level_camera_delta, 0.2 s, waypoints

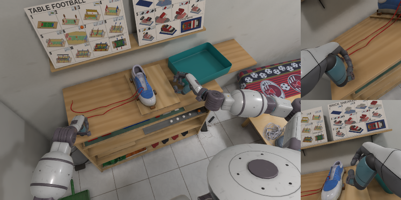R 137 867 671, -78 58 25, 0 -41 91, 6, tips 24 39 133, 27 77 135, 9 55 93. L -378 1032 462, 9 99 7, 24 5 -97, 0, tips 25 -50 133, 30 -65 135, 9 -55 79. Base. Camera 1826, 0 84 54, 100 0 0

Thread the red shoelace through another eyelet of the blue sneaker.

R499501500501501500501t500499500i500500500m499500500 L504474501507501470501t501491495i500509495m500501500 B501500500
